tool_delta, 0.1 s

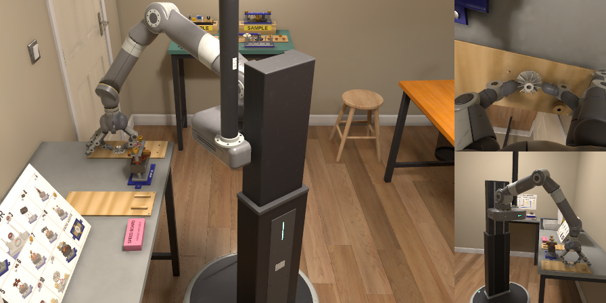R -476 1021 1631, 0 100 0, -99 0 -15, 45, tips 0 -37 158, 30 122 160, 0 32 160, -30 125 157. Base. Camera 1863, 0 54 84, 100 1 0

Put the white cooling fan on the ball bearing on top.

R499500502500500500494t500502500i500503497m500495500r500500500 B500500500
